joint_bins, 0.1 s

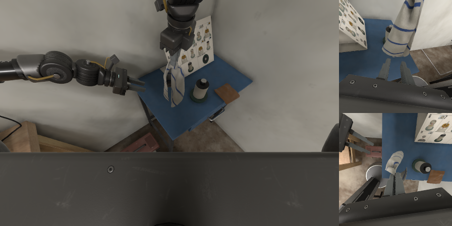R joints 135 4 -115 105 -54 30 -39, 478 -17 1161, 12 8 -99, 79 -61 5, 3. L joints 93 55 -111 122 -17 8 -104, 474 127 1029, 15 -84 -53, -98 -18 0, 28. Torso joints 764. Base. Head 0 62. Camera 114 1 1441, 47 0 -88, 0 -100 0

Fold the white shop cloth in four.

129 128 127 129 130 128 115 8 128 127 129 127 128 129 129 64 128 128 128 128 128 128
